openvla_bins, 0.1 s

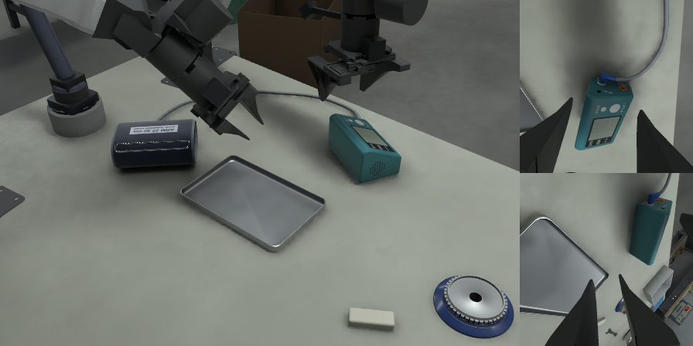R -14 -71 845, 69 60 39, 66 -75 -2, 29. L 138 -141 914, 5 83 55, 92 -26 30, 75. Camera 564, -3 -78 -62

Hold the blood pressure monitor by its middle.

137 123 143 130 141 125 99 128 129 127 128 131 130 255
